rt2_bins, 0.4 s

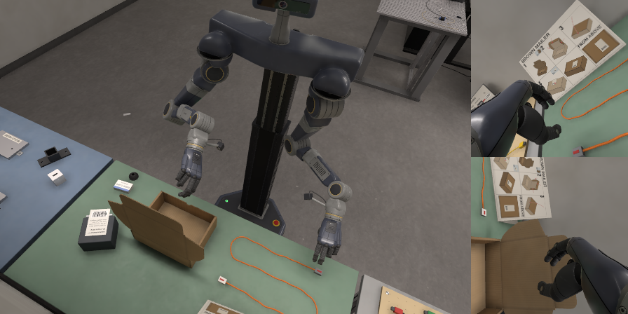R 474 -126 305, 58 -32 -75, 67 70 23, 38, tips 15 20 124, 24 73 125, 6 73 125, -10 41 66, -21 39 59. L 405 385 155, 36 11 -93, -93 -5 -37, 38, tips 15 -20 124, 24 -73 125, 6 -74 125, -10 -40 66, -21 -40 60. Base. Camera 947 240 1174, -61 -23 -76, -43 90 7

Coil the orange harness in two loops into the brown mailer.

0 136 184 77 119 133 91 153 128 128 128 128 128 128 128 128 128 128 128 128 128 128 128 115 156 78 107 195 105 153 128 128 128 128 128 128 128 128 128 128 128 128 128 128 128 128 128 128
